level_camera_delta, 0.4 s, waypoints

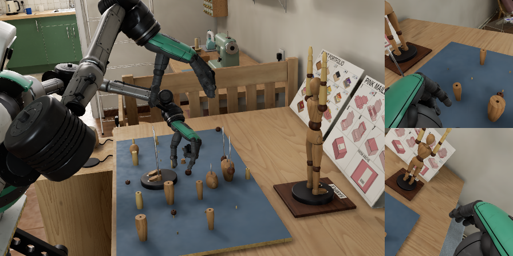R -42 257 875, 0 100 -1, 99 0 16, 96, tips 15 -12 123, 21 106 124, 4 106 125, -13 107 122, -28 104 102. L -71 579 1204, -22 88 -43, -88 1 48, 22, tips 15 -21 124, 15 -73 126, 7 -44 74, -10 -40 66, -21 -39 60. Base. Camera 679, -3 36 93, 100 7 0

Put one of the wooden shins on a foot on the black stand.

R500500500 L534500457507449499500t500500501i500500500m500500500r500500500l500500500 B500500500
